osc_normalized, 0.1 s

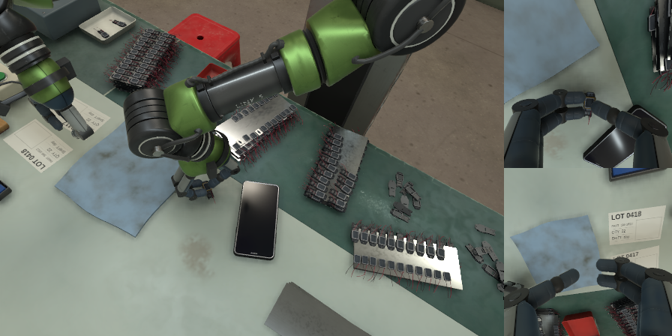R 470 -299 111, -1 0 -100, -8 -100 0, 21, tips 0 -20 130, 12 19 130, -12 18 131. L 379 -71 18, 0 0 -100, -85 53 0, 7, tips 0 13 129, 12 -12 131, -12 -11 131. Camera 637 151 621, -49 -25 -84, -56 82 9

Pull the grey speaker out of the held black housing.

[0.000, 0.000, 0.000, 0.000, 0.000, 0.000, 0.66, 0.000, 0.000, 0.000, 0.000, 0.000, 0.000, 0.000, 0.000, 0.000, -0.001, 0.000, -0.011, 0.000, 0.000, 0.000, 1.00, 0.000, 0.000, 0.000, 0.000, 0.000, 0.000, 0.000, 0.000, 0.000]
